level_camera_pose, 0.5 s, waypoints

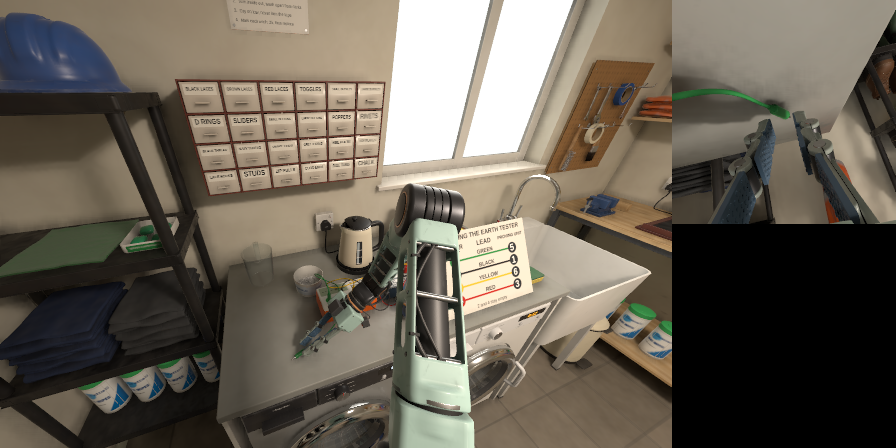R -84 664 434, -73 63 -28, 36 0 -93, 24. Base. Camera 1605, 0 50 87, 100 0 0
R479666359427563472536500407024 B500500500

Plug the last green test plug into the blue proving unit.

R475671357424559472535501406024
